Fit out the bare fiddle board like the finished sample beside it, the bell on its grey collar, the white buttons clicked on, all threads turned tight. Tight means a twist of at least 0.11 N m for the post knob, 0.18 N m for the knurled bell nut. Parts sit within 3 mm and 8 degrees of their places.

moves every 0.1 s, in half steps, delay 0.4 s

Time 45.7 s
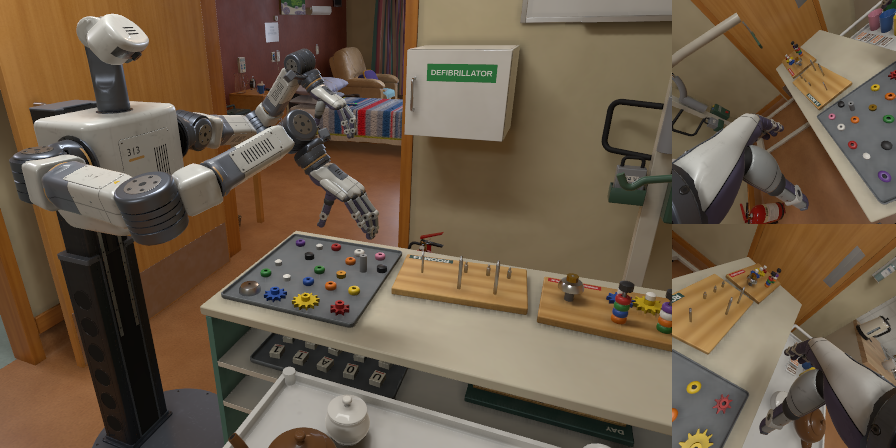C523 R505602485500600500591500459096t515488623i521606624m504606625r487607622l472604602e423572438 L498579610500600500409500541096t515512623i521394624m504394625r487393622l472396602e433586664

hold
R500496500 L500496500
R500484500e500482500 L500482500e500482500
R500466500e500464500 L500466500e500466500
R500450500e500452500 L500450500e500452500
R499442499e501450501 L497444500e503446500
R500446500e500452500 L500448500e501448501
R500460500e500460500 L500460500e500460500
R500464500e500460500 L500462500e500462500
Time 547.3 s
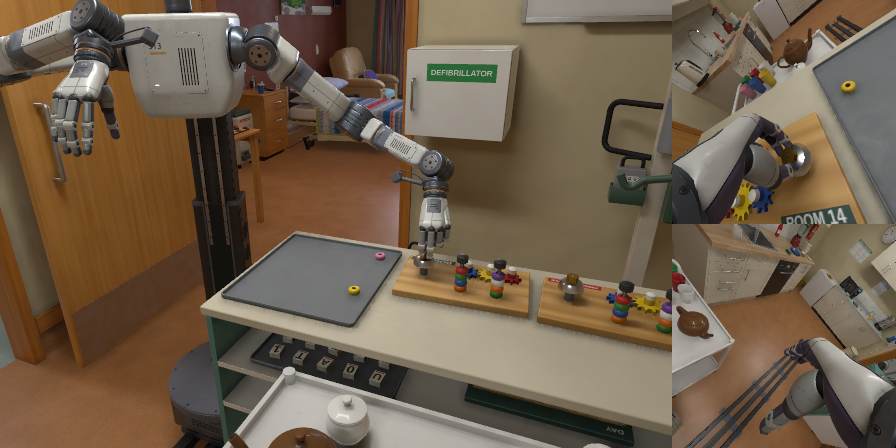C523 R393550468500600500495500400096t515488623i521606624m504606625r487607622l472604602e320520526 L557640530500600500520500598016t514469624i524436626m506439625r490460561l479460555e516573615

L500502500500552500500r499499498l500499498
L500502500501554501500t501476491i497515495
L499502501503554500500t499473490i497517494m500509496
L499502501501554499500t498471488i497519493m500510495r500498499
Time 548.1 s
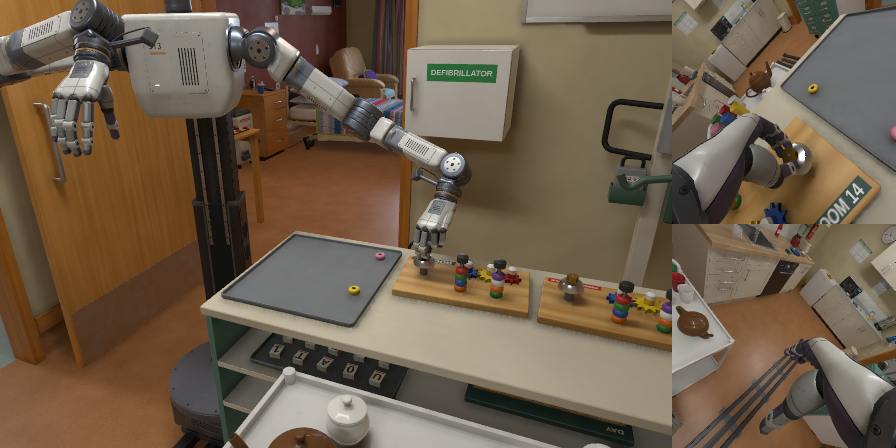C523 R393550467500600500495500400096t515488623i521606624m504606625r487607622l472604602e320520526 L557640529500600500565500576015t520468624i523435626m506441624r490459556l478459551e520569600

Lt493470487i497521492m500507496
hold
hold
Lt497479492i498515495m500505497
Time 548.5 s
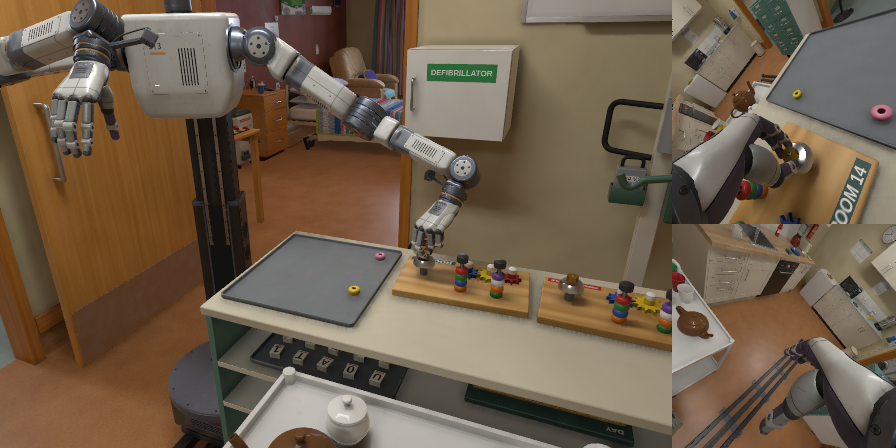C523 R393550467500600500495500400096t515488623i521606624m504606625r487607622l472604602e320520526 L557640529500600499581501559014t522468624i524435626m506443624r490457556l478459551e521566589

Lt498494498i499504499m500501499
Lt500501500i500499500m500499500
Lt499503500i500497500m500496500
Lt499505500i500495500m500493501
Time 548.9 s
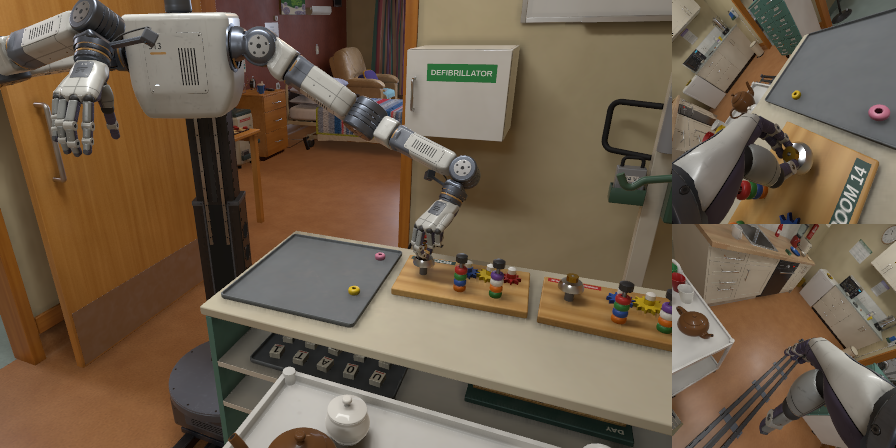C523 R393550468500600500495500400096t515488623i521606624m504606625r487607622l472604602e320520526 L557640530500600499581500558014t521468624i524435626m506443624r490457556l478459551e521566589

Lt495506500i500496499m500490501r500501502l501502503
Lt494504500i500498499r500502506l500502505
Li500502499r500502504l500501504
L501500499500498500500t497500500m500499500r500503504l500500502
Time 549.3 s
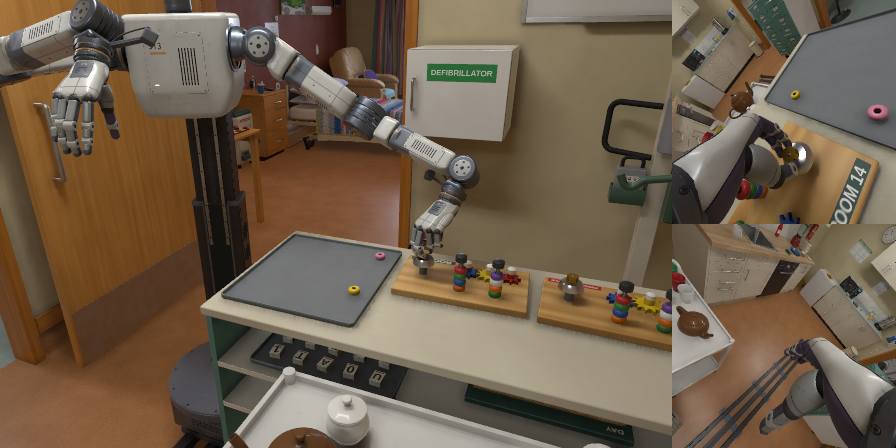C523 R393550468500600500495500400096t515488623i521606624m504606625r487607622l472604602e320520526 L557640530500600500581500558019t522471624i524432626m506440624r490457556l478459551e521566589

L500500500500494500500i500502500r500501505l501500502
L500500500500482500500
L499500501500452500500
L500500503500422500500l500500502
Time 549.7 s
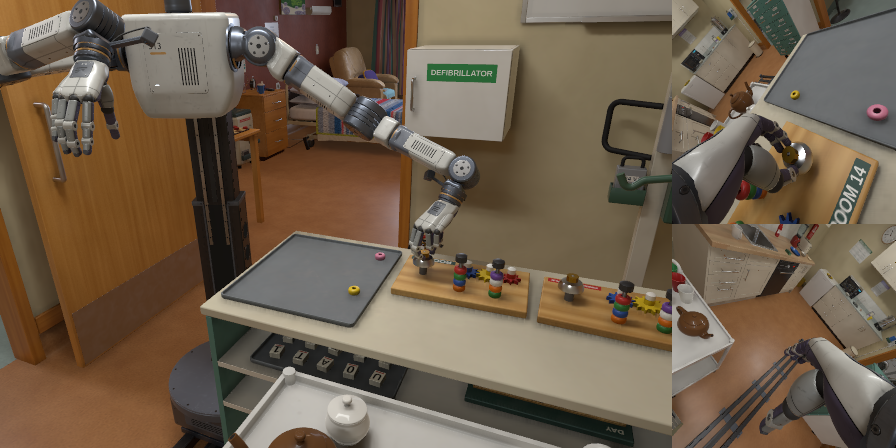C523 R393550468500600500495500400096t515488623i521606624m504606625r487607622l472604602e320520526 L557641530500600500581500558029t516475624i524430625m506432625r490459561l478460555e521566589

L499500504500406500500r500500501
L500498503500408500500l500500502e481516600
L500498500497438500500
L500498497497474500500
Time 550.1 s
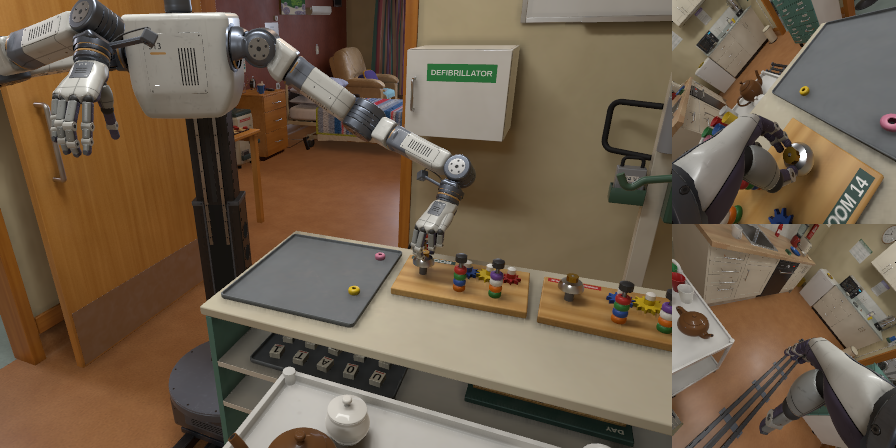C523 R393550467500600500495500400096t515488623i521606624m504606625r487607622l472604602e320520526 L557641530500600501566499575028t516475624i524432625m506432625r490460565l479461557e520568596

hold
hold
hold
Lt499500500i500504500m500504500
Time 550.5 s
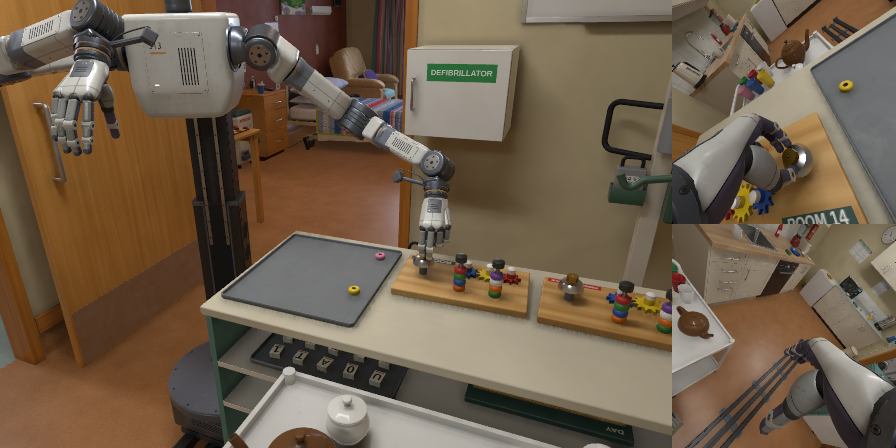C523 R393550468500600500495500400096t515488623i521606624m504606625r487607622l472604602e320520526 L557640530500600500520500598028t516475624i524432625m506432625r490460566l479461559e517571615

hold
Li500504500
Li500504500m500504500
Li500504500m500504500
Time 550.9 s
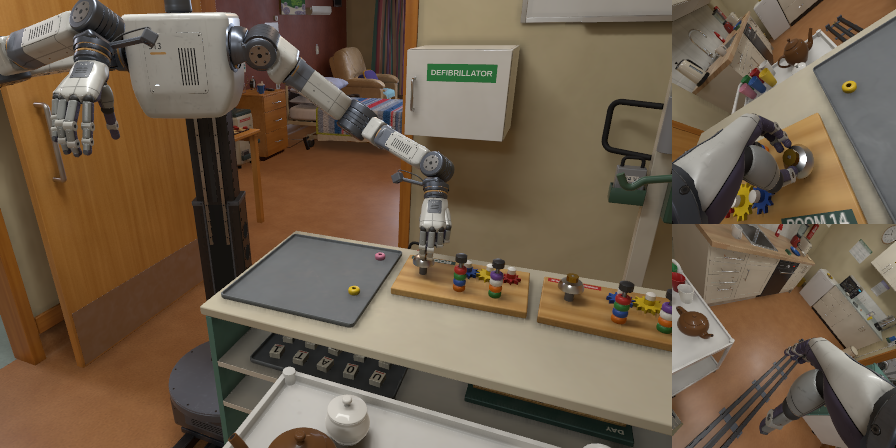C523 R393550468500600500495500400096t515488623i521606624m504606625r487607622l472604602e320520526 L557640530500600500520500598029t515475624i524432625m506432625r490460566l479461559e517572615

Li500504500
Li500499500m500504500
Li500499500m500504501
Lm500504501
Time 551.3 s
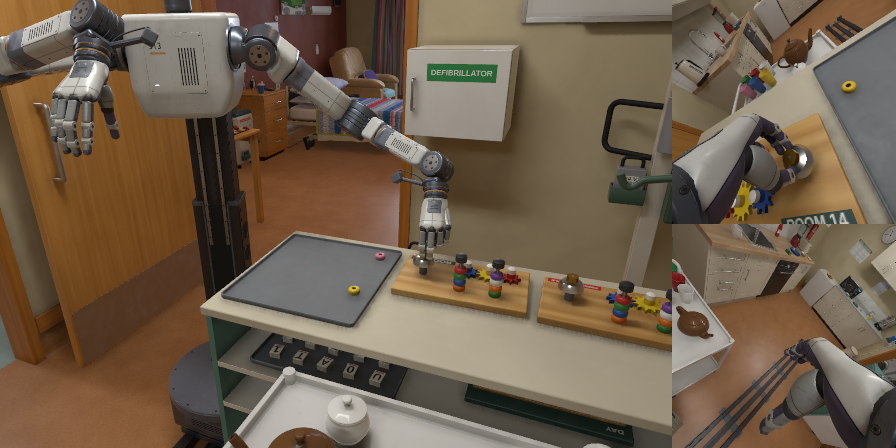C523 R393550468500600500495500400096t515488623i521606624m504606625r487607622l472604602e320520526 L557640530500600500520500598024t515476624i524437625m506437625r490460566l479461559e517572615

Lm500505500
Lm500506500
Lm500506499
Lt500498500i500501500m500502499
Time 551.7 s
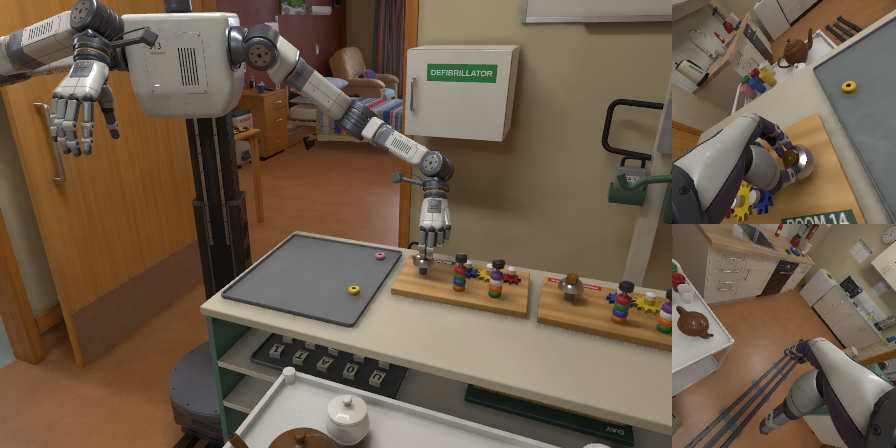C523 R393550468500600500495500400096t515488623i521606624m504606625r487607622l472604602e320520526 L557640530500600500520500598022t515476624i524437626m506441625r490460566l479461559e517572615

L500504503t501485497i499507498m500505497r500500499l500500499
Lt503473492i498512496m499510494r500500497l500500497
Lt504467488i497516494m499515492l501500497
Lt504470488r500500497
Lt505470488i497518493m498515492r500500497l501499498
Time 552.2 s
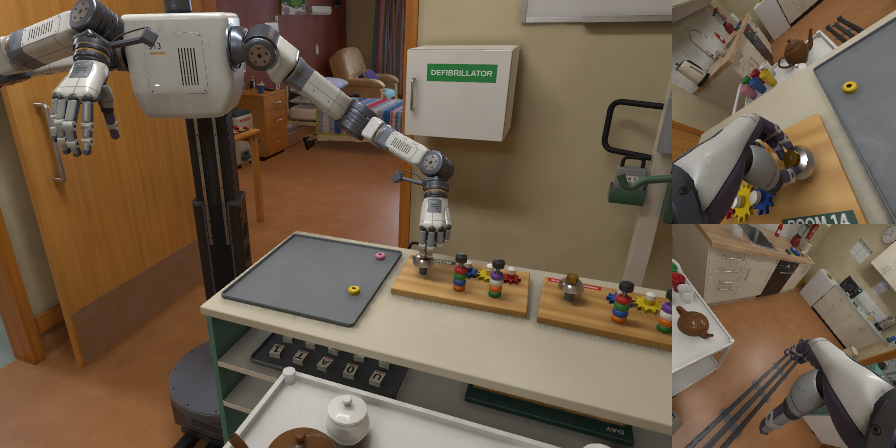C523 R393550467500600500495500400096t515488623i521606624m504606625r487607622l472604602e320520526 L557640530500600500520500598020t515476624i524437626m506445626r490460566l479461559e517572615

L494500503t506472489i498517494l501499498
L493500505r500500497l500500498
L493500505500512500500r500500497l500500498
L492500503501532501500
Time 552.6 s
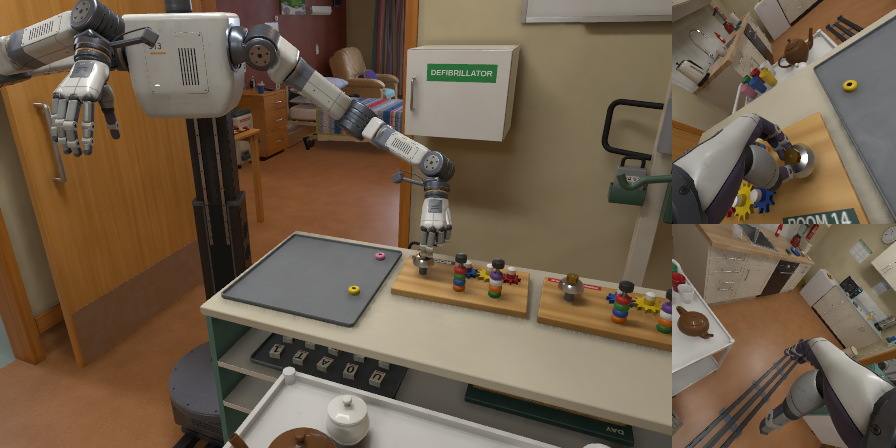C523 R394550468500600500495500400096t515488623i521606624m504606625r487607622l472604602e320520526 L557640530500600500520500598011t513469623i523439625m509447624r490460563l479461556e517572615

L493500502501548501500t507472489r500499498l500499498
L496500502501554501500i496517493m497510494r500499498l500499498
L496502502500556500500t504470488i496522492m499505499
L496502499500556500500
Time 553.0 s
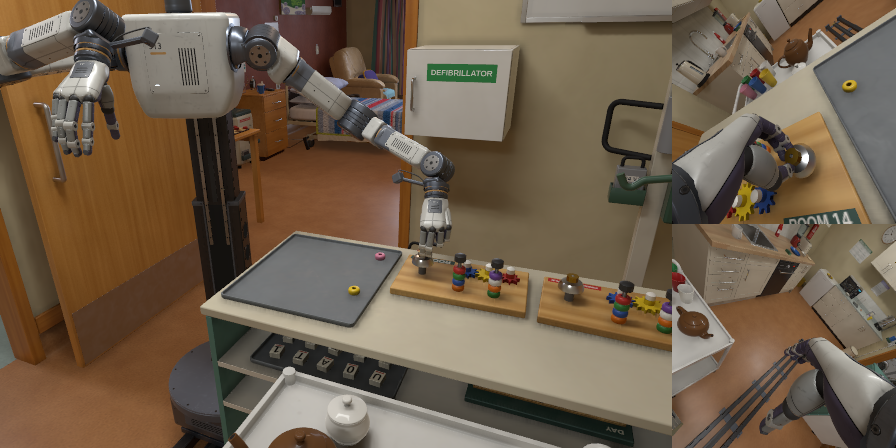C523 R394550467500600500495500400096t515488623i521606624m504606625r487607622l472604602e320520526 L557640530500600499522501598010t513469623i524439625m508449624r490460560l479460554e517572615

L496504499501556499500t501472488i497524491r499499499l500499499
L496504502503554500500
L497502506503544500500t502476490i497524490m500503499r500498499
hold
